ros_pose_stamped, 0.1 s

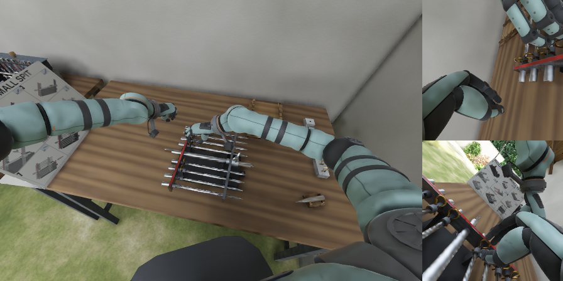R 508 -69 111, 13 29 -95, 40 86 32, 18, tips 12 24 104, 18 55 105, 3 55 105. L 626 4 136, 37 1 -93, -47 87 -17, 3, tips 13 -32 105, 18 -47 105, 3 -47 105. Base. Camera 110 -21 613, 60 -17 -78, -25 -97 2
right_pose: {position: {x: 0.5080, y: -0.0693, z: 0.1107}, orientation: {x: 0.216, y: 0.963, z: 0.158, w: 0.034}}
right_gripper: {position: 0.0183}
right_thumb: {thumb_x: 0.0124, thumb_y: 0.0241, thumb_z: 0.1042}
right_index: {index_x: 0.0177, index_y: 0.0548, index_z: 0.1051}
right_middle: {middle_x: 0.0033, middle_y: 0.0552, middle_z: 0.1052}
left_pose: {position: {x: 0.6263, y: 0.0036, z: 0.1362}, orientation: {x: -0.256, y: 0.948, z: -0.042, w: 0.182}}
left_gripper: {position: 0.0032}
left_thumb: {thumb_x: 0.0128, thumb_y: -0.0315, thumb_z: 0.1045}
left_index: {index_x: 0.0175, index_y: -0.0473, index_z: 0.1053}
left_middle: {middle_x: 0.0034, middle_y: -0.0474, middle_z: 0.1050}
base: {forward: 0.0000, left: 0.0000, turn_left: 0.000}

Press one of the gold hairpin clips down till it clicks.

right_pose: {position: {x: 0.5081, y: -0.0696, z: 0.1050}, orientation: {x: 0.210, y: 0.965, z: 0.155, w: 0.032}}
right_gripper: {position: 0.0179}
right_thumb: {thumb_x: 0.0125, thumb_y: 0.0240, thumb_z: 0.1042}
right_middle: {middle_x: 0.0036, middle_y: 0.0545, middle_z: 0.1054}
left_pose: {position: {x: 0.6266, y: 0.0036, z: 0.1363}, orientation: {x: -0.256, y: 0.949, z: -0.042, w: 0.182}}
left_gripper: {position: 0.0033}
left_thumb: {thumb_x: 0.0130, thumb_y: -0.0315, thumb_z: 0.1039}
left_index: {index_x: 0.0175, index_y: -0.0480, index_z: 0.1053}
left_middle: {middle_x: 0.0034, middle_y: -0.0474, middle_z: 0.1059}
